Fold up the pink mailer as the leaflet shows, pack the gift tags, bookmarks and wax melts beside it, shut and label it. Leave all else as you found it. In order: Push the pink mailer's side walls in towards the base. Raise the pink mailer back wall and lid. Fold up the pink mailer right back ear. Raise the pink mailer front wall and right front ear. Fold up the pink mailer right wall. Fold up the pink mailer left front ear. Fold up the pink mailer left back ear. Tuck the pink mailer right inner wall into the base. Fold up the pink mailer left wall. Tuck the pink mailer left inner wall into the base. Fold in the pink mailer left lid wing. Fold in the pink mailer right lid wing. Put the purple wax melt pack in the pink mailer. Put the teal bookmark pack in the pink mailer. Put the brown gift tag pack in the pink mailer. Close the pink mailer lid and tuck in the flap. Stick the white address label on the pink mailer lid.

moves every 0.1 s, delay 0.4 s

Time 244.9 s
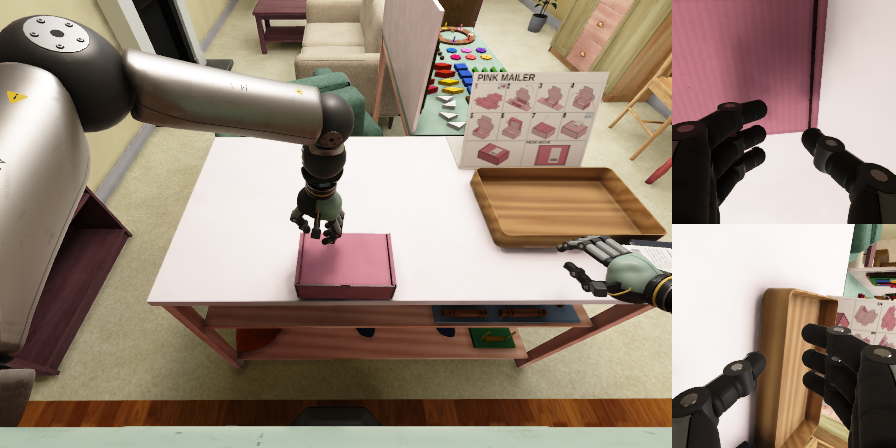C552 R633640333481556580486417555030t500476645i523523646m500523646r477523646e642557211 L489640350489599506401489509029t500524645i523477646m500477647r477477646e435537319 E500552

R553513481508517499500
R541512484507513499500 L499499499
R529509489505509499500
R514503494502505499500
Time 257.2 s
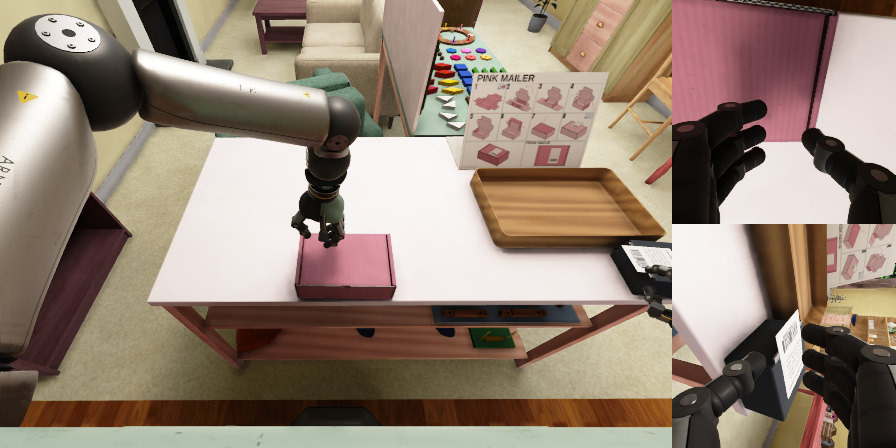C552 R675648322522541589510409539030t500475645i523523647m500523647r477523647e644554221 L489641349488599503401488501029t500524645i523477646m500477647r477477646e438536319 E500552

R504509515
R504505514
R504502513
R503500512
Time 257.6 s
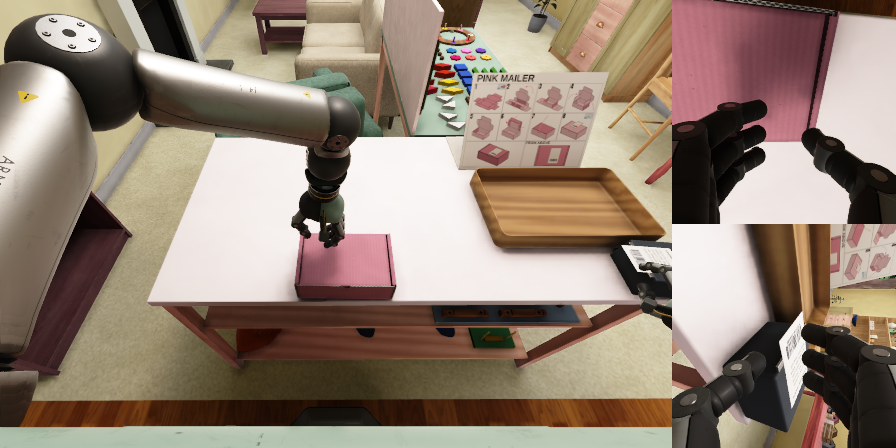C552 R676651327521541589510409539030t500475645i523523647m500523647r477523647e645556226 L489641349488599503401488501029t500524645i523477646m500477647r477477646e438536319 E500552

R502499509
R502499507
hold
hold
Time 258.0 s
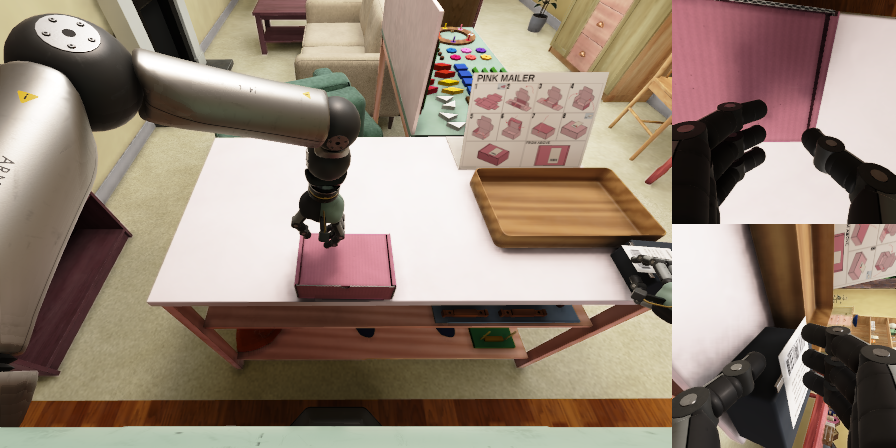C552 R678654333521541589510409539030t500475645i523523647m500523647r477523647e645560233 L489641349488599503401488501029t500524645i523477646m500477647r477477646e438536319 E500552

hold
hold
hold
Rt500503500i500496500m500497500r500496500
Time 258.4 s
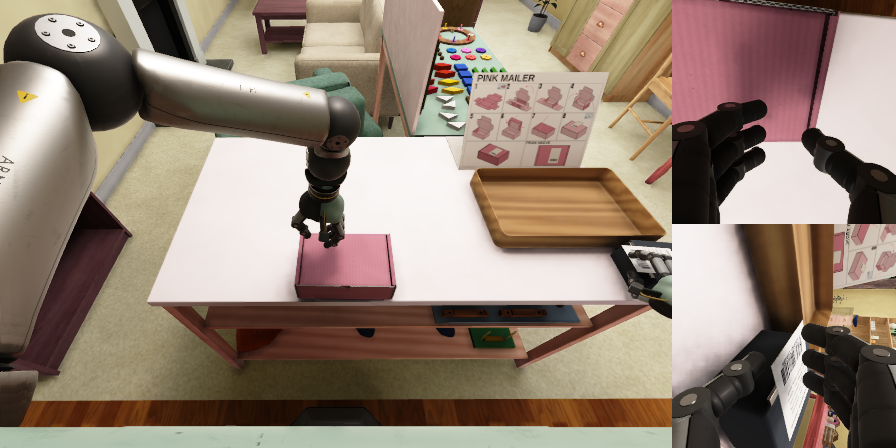C552 R679654336522541589510409539030t500475645i523523647m500523647r477523647e645561236 L489641349488599503401488501029t500524645i523477646m500477647r477477646e438536319 E500552

Rt500505500i500494500m500495500r500495500
Rr500495500
Rt500505500i500494500m500495500r500495500
Rt500505500i500494500m500495500r500495500
Rt500505500i500494500m500495500r500495500
Rt500505500i500494500m500495500r500495500
Rt500505500i500494500m500495500r500495500
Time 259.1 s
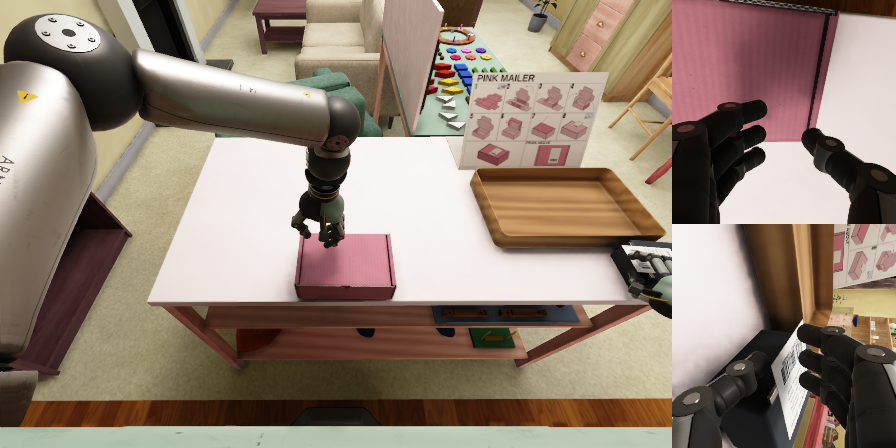C552 R679654336522541589510409539023t500479645i523519647m500519647r477519647e645561236 L489641349488599503401488501029t500524645i523477646m500477647r477477646e438536319 E500552

Rt500505500i500494500m500495500r500495500
Rt500505500i500494500m500495500r500495500
Rt500505500i500495499m500495500r500495500
Rt500505500m500495500r500494500
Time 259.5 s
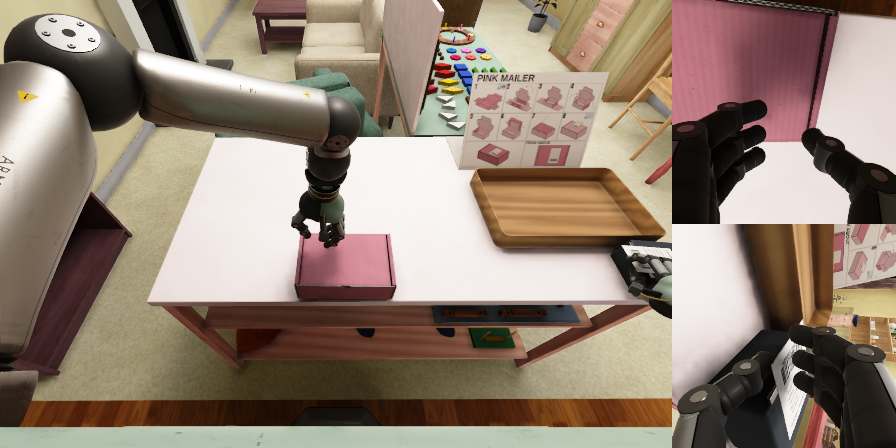C552 R679654336522541589510409539014t500483645i523513647m500515647r477514647e645561236 L489641349488599503401488501029t500524645i523477646m500477647r477477646e438536319 E500552

Rt500505500m500495500r500496500
Rt500504498i500498499m500497498r500497498
R499499500t500514493i500492497m500492496r500491496
Rt500524486i500487494m500486493r500486493
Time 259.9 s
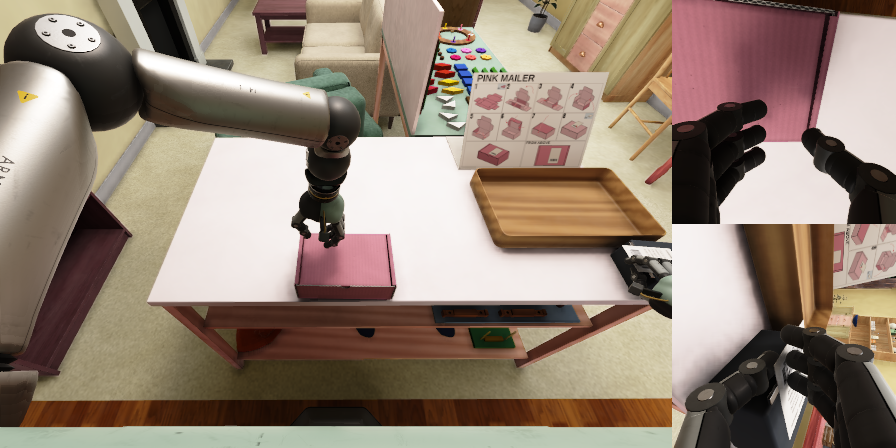C552 R679654336522541589510409539002t500489645i523506647m500509647r477508647e645561236 L489641349488599503401488501029t500524645i523477646m500477647r477477646e438536319 E500552

Rt500525484i500487493m500484492r500484492
R498499499i500490495m500482491r500483491
R498498499t500521487i500495498m500480491r500482492
R496496498i500498500r500483492
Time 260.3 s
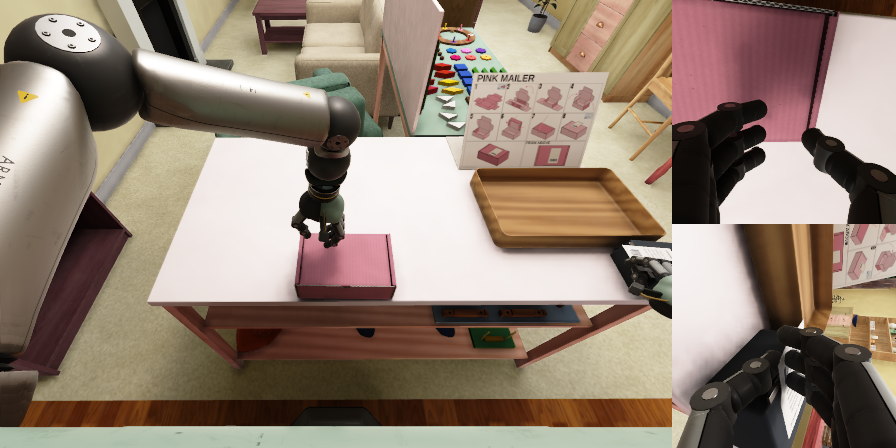C552 R679654336522540589510409539000t500491645i523503646m500508647r477507647e645561236 L489641349488599503401488501029t500524645i523477646m500477647r477477646e438536319 E500552

R494493498m500480491
R492490498
R489488497m500479490
R489488496m500478489r500490495
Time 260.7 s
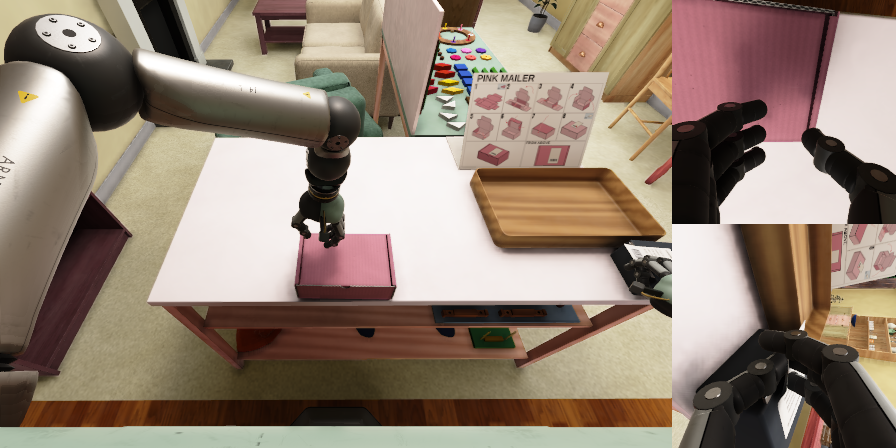C552 R679653336522540589509408539000t500496642i523490640m500509647r477506646e645560235 L489641349488599503401488501029t500524645i523477646m500477647r477477646e438536319 E500552

R487488497
R487490498m500477488r500493496
R489492498
R492495498
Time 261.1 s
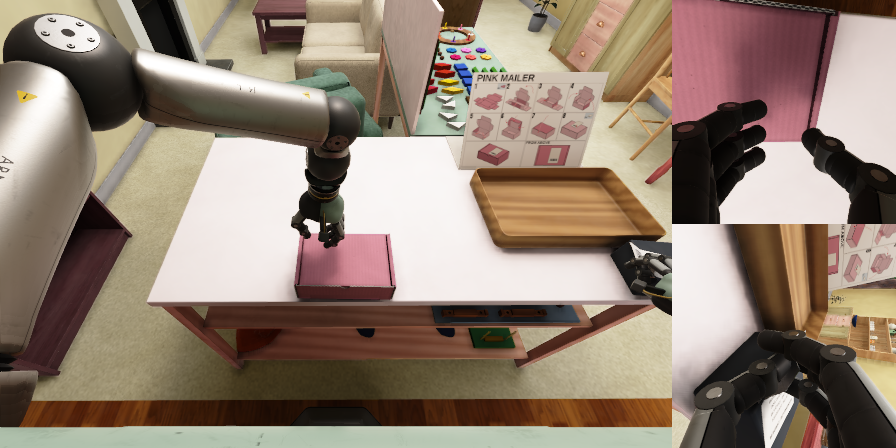C552 R677650335522541589510409539000t500497642i523490640m500509647r477500645e645558231 L489641349488599503401488501029t500524645i523477646m500477647r477477646e437536319 E500552

hold
R498498499
hold
Rt500518489m500476487
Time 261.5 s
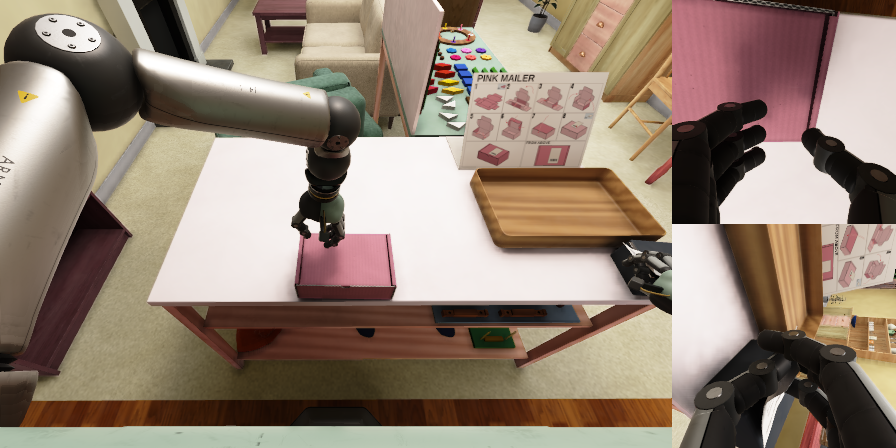C552 R672646335522541589510409539000t500497642i523490640m500509647r477500645e645556226 L489641349488599503401488501029t500524645i523477646m500477647r477477646e438536319 E500552

R497496499t500515492i500502501m500481491r500495498
R493492499t500512493i500503501m500482491r500496498
R488487500500499500500t500511494i500504502m500483492r500497499
R481483501499498500500t500509495m500481491r500497499
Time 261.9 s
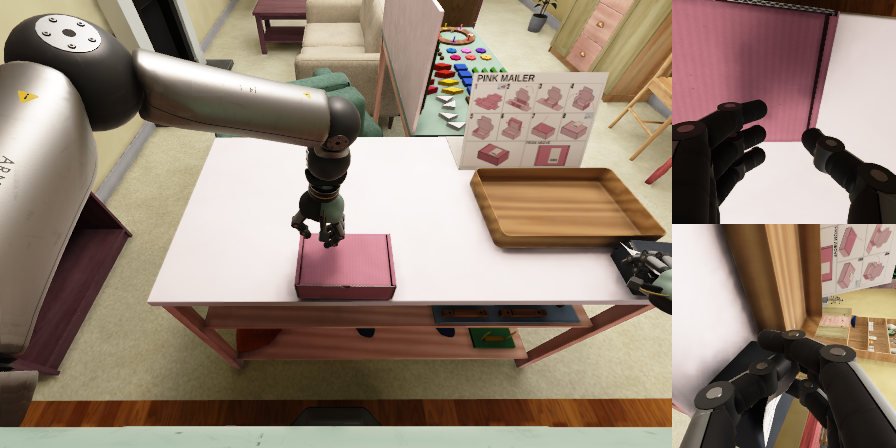C552 R671646334522541589510409539000t500497642i523490640m500509647r477500645e645556226 L489641349488599503401488501029t500524645i523477646m500477647r477477646e438536319 E500552

R471479504498494501500t500508496i500503502m500480490r500498499
R461476508497489501500
R455474511496485501500t500508496m500481491
R453475512495484501500m500482491
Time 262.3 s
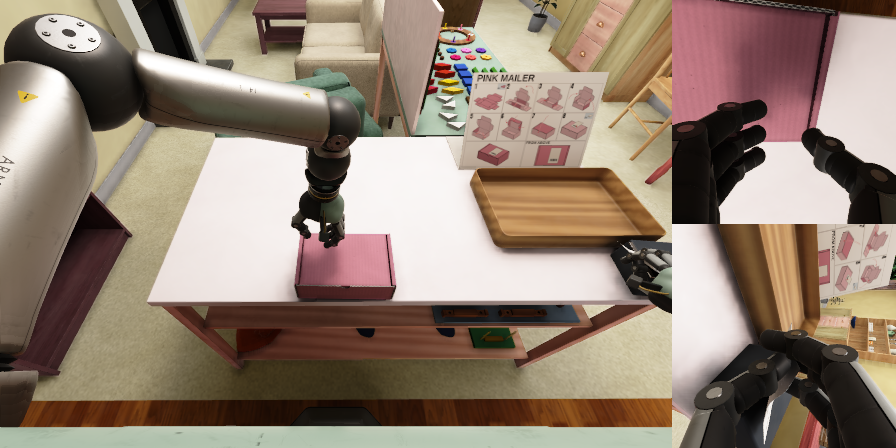C552 R669643335521541589510409540000t500497642i523492641m500509647r477501645e644554223 L489641349488599503401488501029t500524645i523477646m500477647r477477646e438536319 E500552

R451479512495484501500t500507496i500501500
R449485510496484501500
R448491508496483501500t500507497r500498499
R446495507497483500500
